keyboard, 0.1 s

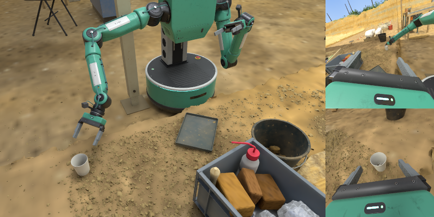R -385 808 735, -36 53 -77, -91 1 42, 110. L 333 497 1237, -75 7 -66, -58 41 70, 110. Camera 1205, -1 65 76, 100 2 0

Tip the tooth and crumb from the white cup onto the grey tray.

R> f9 L> f8
